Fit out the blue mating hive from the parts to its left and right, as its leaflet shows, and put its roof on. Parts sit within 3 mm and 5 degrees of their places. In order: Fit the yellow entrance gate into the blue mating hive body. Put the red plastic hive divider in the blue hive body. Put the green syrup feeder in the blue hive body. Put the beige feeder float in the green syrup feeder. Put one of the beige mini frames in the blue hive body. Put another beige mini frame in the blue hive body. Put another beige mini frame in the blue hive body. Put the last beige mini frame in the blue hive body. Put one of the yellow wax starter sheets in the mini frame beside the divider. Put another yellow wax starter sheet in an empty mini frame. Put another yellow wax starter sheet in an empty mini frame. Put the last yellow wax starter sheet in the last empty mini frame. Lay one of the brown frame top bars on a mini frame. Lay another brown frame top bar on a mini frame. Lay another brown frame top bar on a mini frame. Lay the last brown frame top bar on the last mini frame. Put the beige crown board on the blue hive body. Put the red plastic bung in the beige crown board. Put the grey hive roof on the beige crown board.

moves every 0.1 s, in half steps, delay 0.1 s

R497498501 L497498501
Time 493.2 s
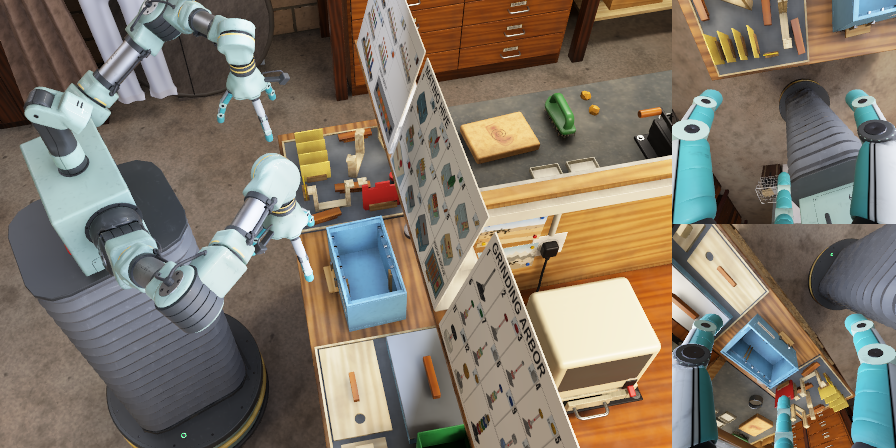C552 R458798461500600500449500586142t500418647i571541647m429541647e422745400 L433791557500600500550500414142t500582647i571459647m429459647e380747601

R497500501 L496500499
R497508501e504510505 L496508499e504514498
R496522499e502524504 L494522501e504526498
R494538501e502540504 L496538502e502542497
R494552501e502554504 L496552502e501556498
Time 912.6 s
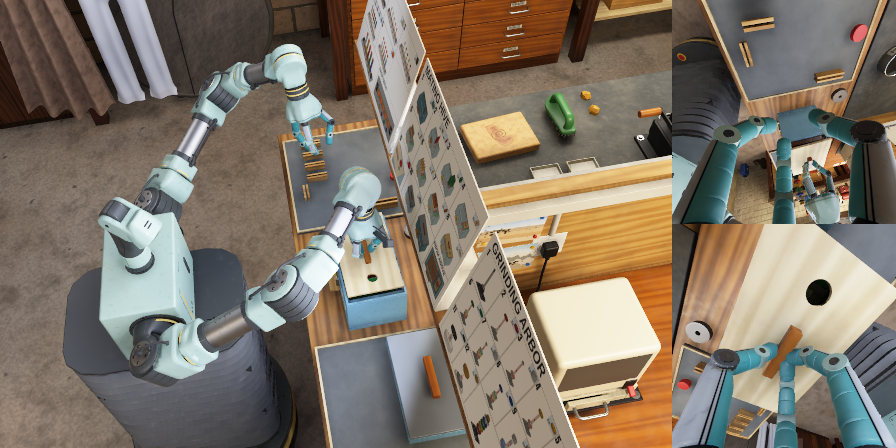C552 R497842489500600500402500481007t500484645i505508642m495508642e459794430 L468827563520593469585499552034t500540646i515491646m485491647e402812603

hold
hold
R496496495
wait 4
R498500496503500499500
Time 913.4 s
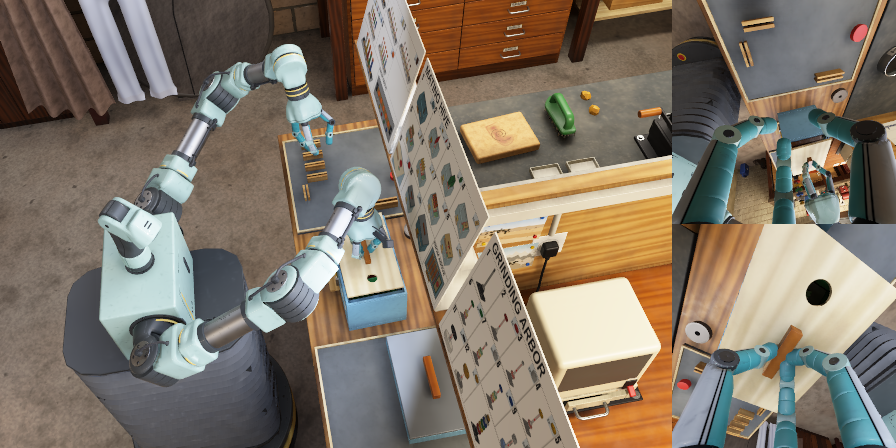C552 R497842489500600500402500481007t500484645i505508642m495508642e459794430 L468827563520593469585499552034t500540646i515491646m485491647e402812603

R498504496504500498500
R498508496
R498512496
R498510496
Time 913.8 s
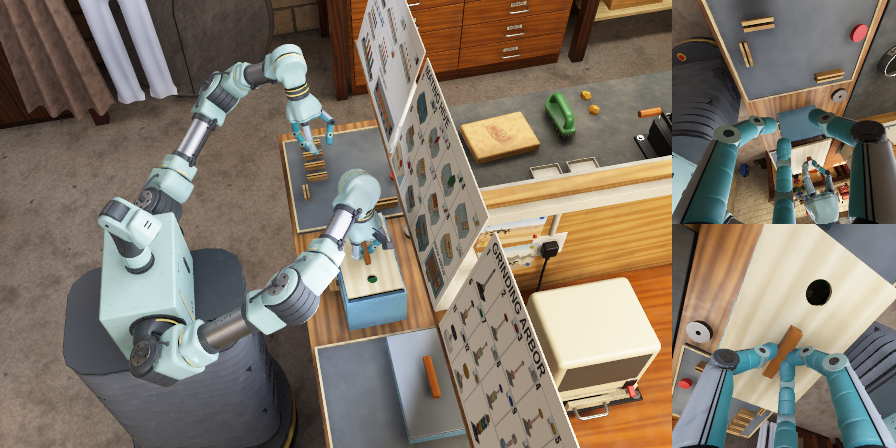C552 R497843489501600501402501481007t500484645i505508642m495508642e459794429 L468827563520593469585499552034t500540646i515491646m485491647e402812603

R498506496501500498500
hold
hold
hold
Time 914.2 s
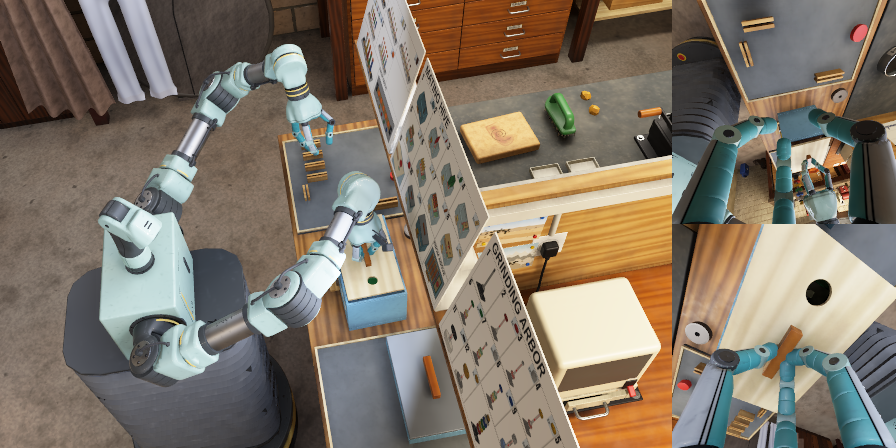C552 R497844489501600502402502481007t500484645i505508642m495508642e460795428 L468827563520593469585499552034t500540646i515491646m485491647e402812603

R497496498
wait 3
R498498499501502498500
R498498499502502497500
R498500499505502496500
R498500499505500496500
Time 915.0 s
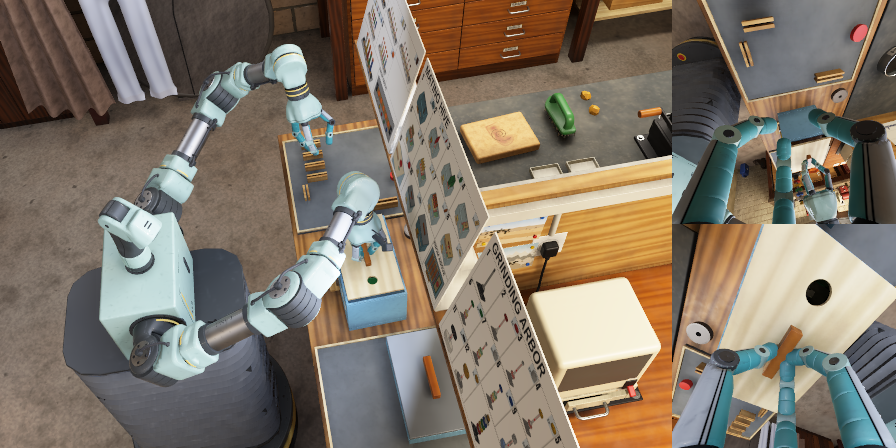C552 R497844489502600502402503482007t500484645i505508642m495508642e460795427 L468827563520593469585499552034t500540646i515491646m485491647e402812603

hold
R498502499
R498504496
R498508496
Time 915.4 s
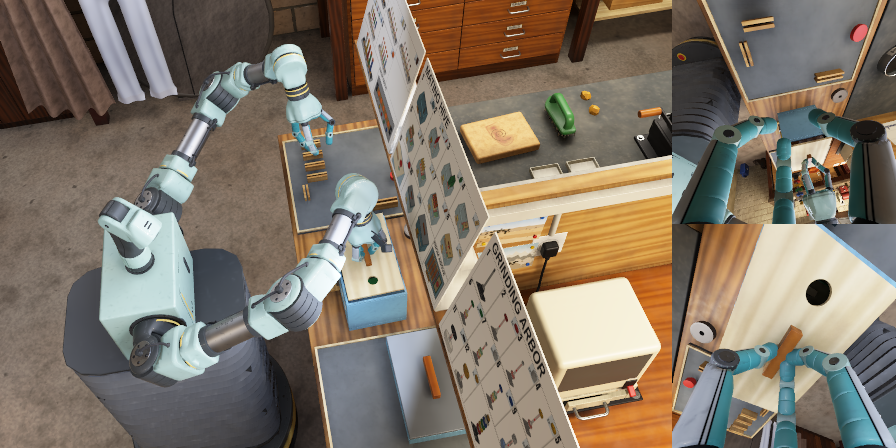C552 R497845489504600504402504482007t500484645i505508642m495508642e460796426 L468827563520593469585499552034t500540646i515491646m485491647e402812603

R496506495
R495504492
R494504494
R496504495
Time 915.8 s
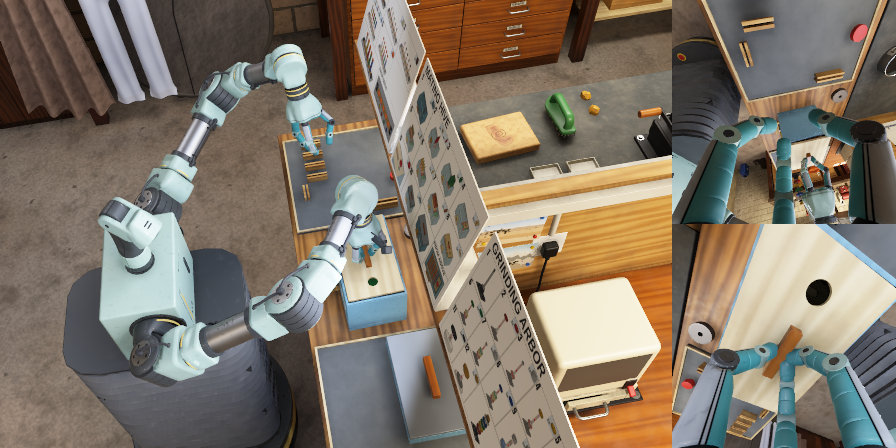C552 R497846489504600504402504482007t500484645i505508642m495508642e461796425 L468827563520593469585499552034t500540646i515491646m485491647e402812603

R497506498499500502500
R498504499
R498504499496500502500
R500504500496500502500
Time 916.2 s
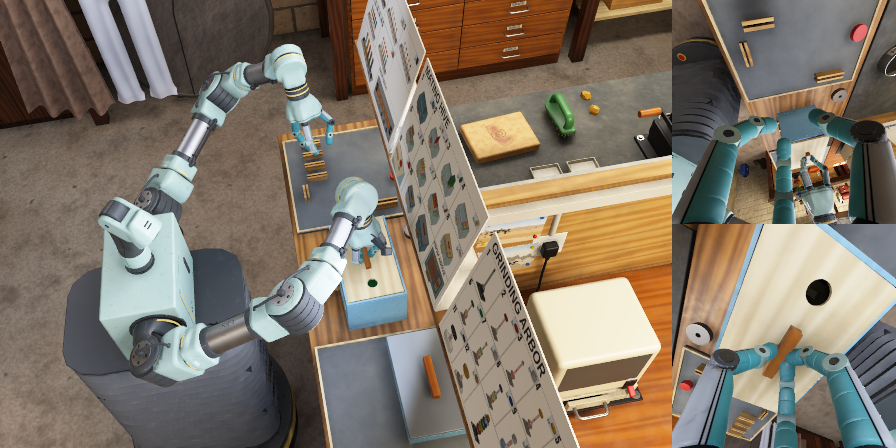C552 R497847489503600504402504482007t500484645i505508642m495508642e461797425 L468827563520593469585499552034t500540646i515491646m485491647e402812603

hold
R498500499499500502500
hold
hold
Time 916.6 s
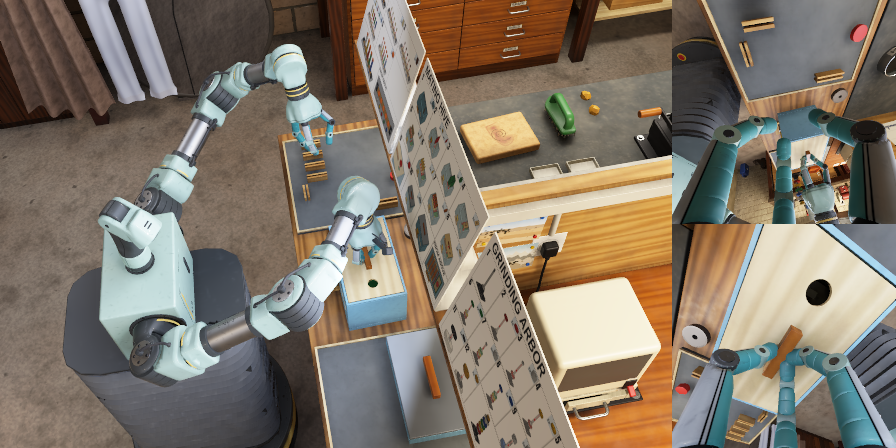C552 R497848489502600502402502482007t500484645i505508642m495508642e461797427 L468827563520593469585499552034t500540646i515491646m485491647e402812603

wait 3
Lt500505500m492496499
R498496496 Lm491495500
Lm491495500
Lm489494501
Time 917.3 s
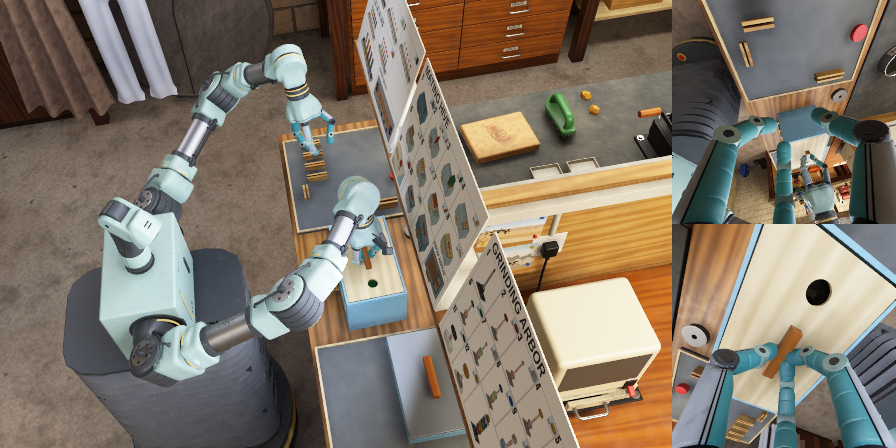C552 R497848489502600502402502482007t500484645i505508642m495508642e461797427 L468827563520593469585499552042t500544646i515491646m479488646e402812603

Lm489494500
Lm489493500
Lm489493500
Lm491495500
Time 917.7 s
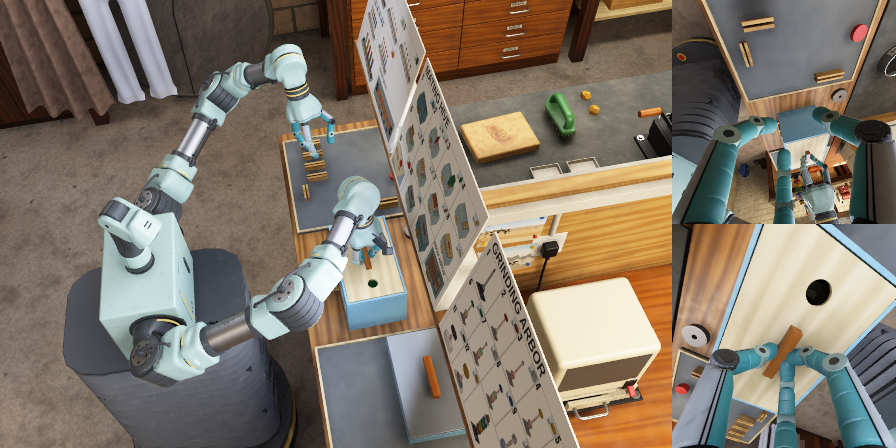C552 R497848489502600502402502482007t500484645i505508642m495508642e461797427 L468827563520593469585499552051t500545646i515491646m467481647e402812603

hold
hold
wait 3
L499496494
hold
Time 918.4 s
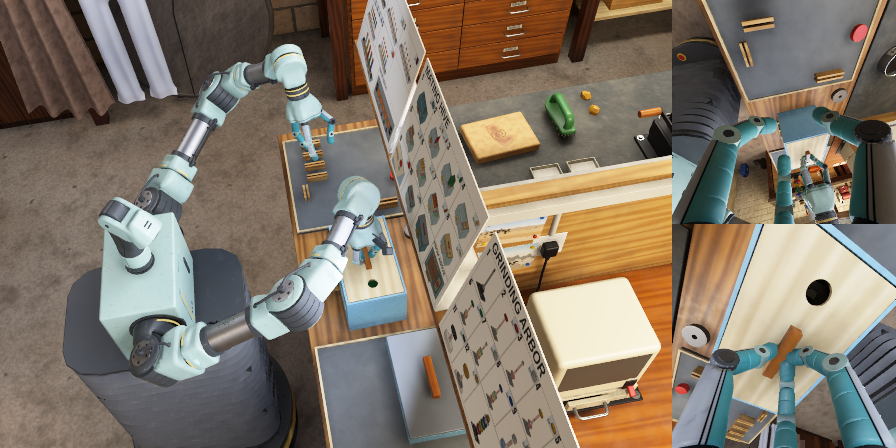C552 R497848489502600502402502482007t500484645i505508642m495508642e461797427 L468827563520593469585499552057t500545646i515491646m460477647e402812603

hold
L499496494
hold
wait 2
R497498498t500520489i484487487m516487487
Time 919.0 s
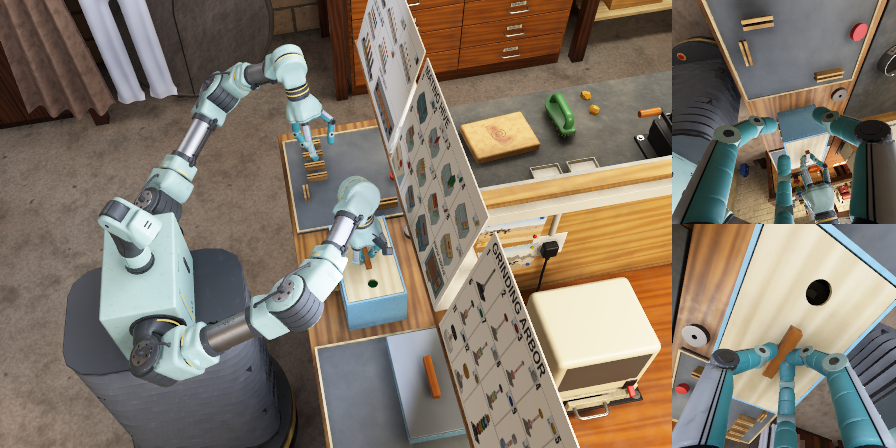C552 R497848489502600502402502482007t500484645i505508642m495508642e461797427 L468827562520593469585499552057t500545646i515491646m460477647e402811602

Rt500508497i493495496m506495496
Rt500499500i501500500m499500500
Rt500498500i502501500m498501500
Rt500497499i503501500m498501500
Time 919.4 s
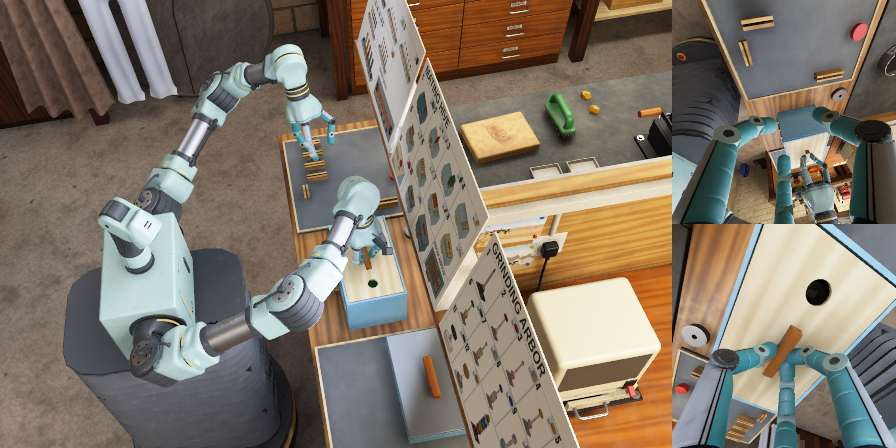C552 R497848489502600502402502482011t500482646i507509643m494509643e461797427 L468827562520593469585499552057t500545646i515491646m460477647e402811602

Rt500497499i503501500m497501500
Ri502501500
Rt500499500m498501500
R498496496t500501500 L499498497
R498484496i502501500m498501500 L508504503
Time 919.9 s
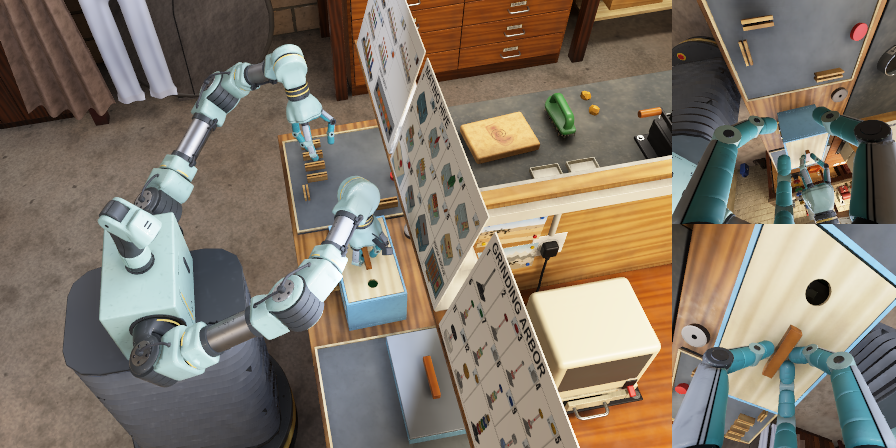C552 R497848489502600502402502482017t500479645i509510643m491510643e461797427 L468827562520593469585499552057t500545646i515491646m460477647e402811602

R498470496t500499501i506501502m494501502 L522512510
R497454491t500498501i508501503m492501503 L548528522505502496500
R496446481i508501503m492501503 L573542531508502491500
R496444452502502501500 L592556538516504482500
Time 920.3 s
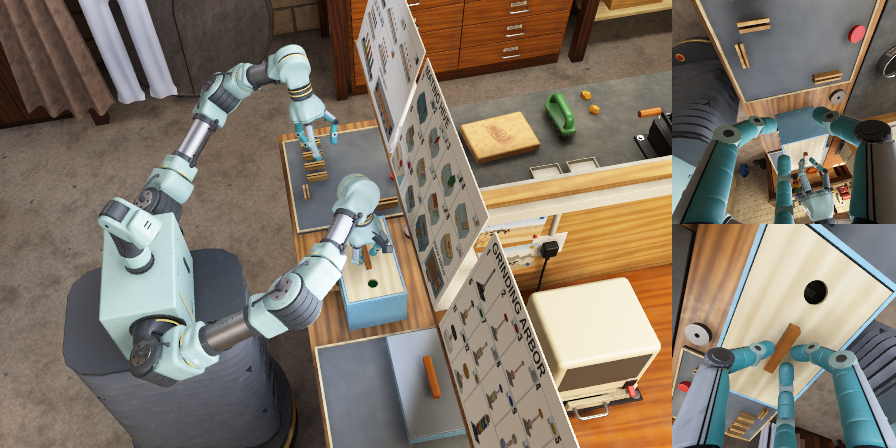C552 R497845489502600502402502482022t500478646i514511644m486511644e460796427 L471829564520593469585499552057t500545646i515491646m460477647e404812602

R495448420504506501500t500499500i503501501m497501501 L603568543521504475500
R494456389509510501500i502501501m498500501 L606574545528506468500
R491462368514516500500 L606578543530508465500
R491468356519520500500m499500501 L600584541534508462500
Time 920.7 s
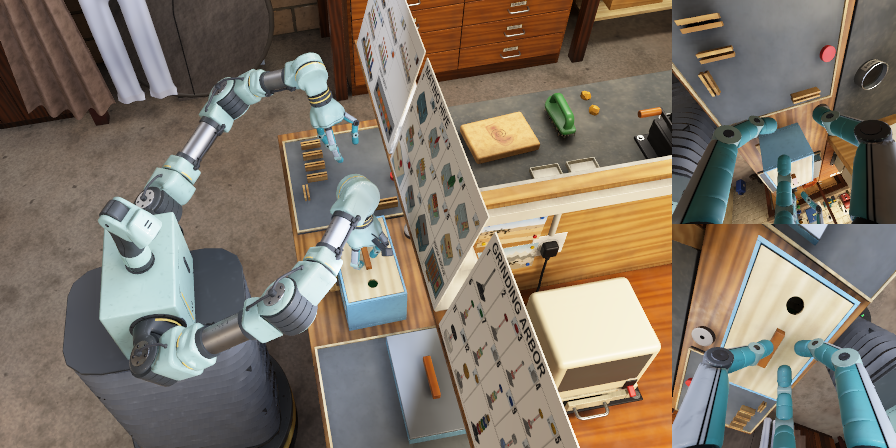C552 R497837480502600504401502484029t500477646i519512646m481512646e458791419 L486838570529593477586486549057t500545646i515491646m460477647e409816600

R491472353523524501500i501500500 L598590540533508460500
R490476350525526502500 L594596539532506461500
R492478351528528501500 L592600538531506463500
R493478350528528501500 L588600533525506469500
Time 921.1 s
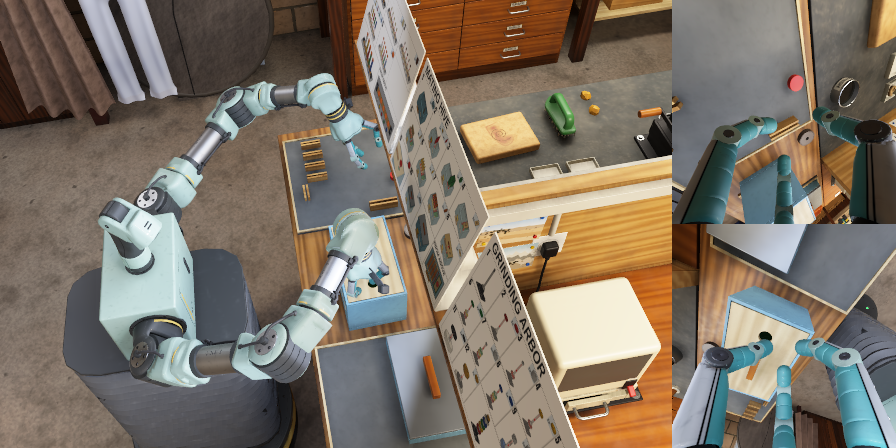C552 R496833459503599514400503495030t500477646i520512647m480512647e455792394 L502852577546589491583462541057t500545646i515491646m460477647e412825601

R491480349526528500500 L581596526521506475500
R492482347525526502500 L566580519
R493484350522524503500 L548562514
R493484357518520502500 L529536507503500495500
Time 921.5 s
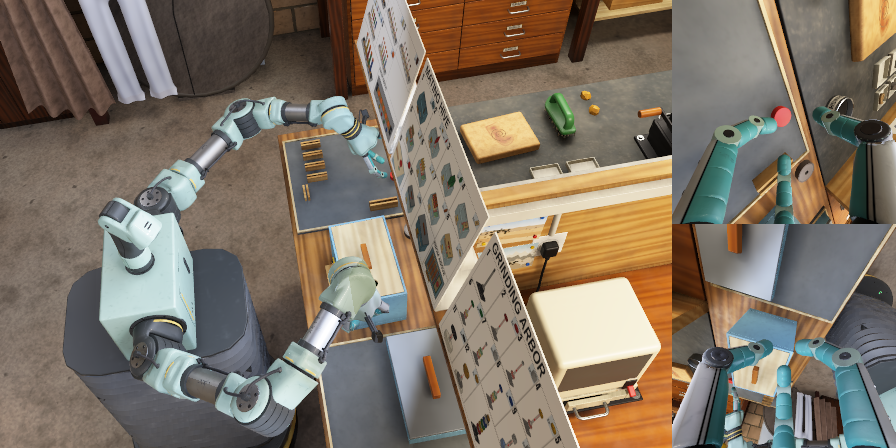C552 R495830436506596528401503511031t500477646i520512646m480512647e447798371 L515867582557582499578446533057t500545646i515491646m460477647e415835600

R494486367513514502500
R493488393
R495490420
R497494453
